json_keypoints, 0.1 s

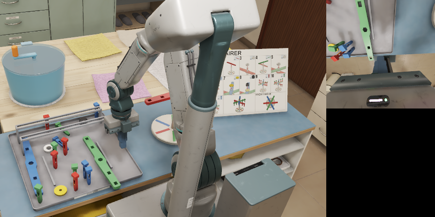R 395 53 962, -14 -2 -99, 0 -100 2, 0. Base. Camera -498 534 1901, 65 -46 -60, -51 -85 10
{"arm": {"points": [411.9, 54.7, 1080.3, 395.0, 62.7, 961.4, 394.9, 42.7, 961.7]}, "base": [0.0, 0.0, 0.000]}

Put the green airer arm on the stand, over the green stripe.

{"arm": {"points": [411.1, 57.7, 1076.1, 395.2, 65.6, 957.0, 395.2, 45.6, 957.3]}}
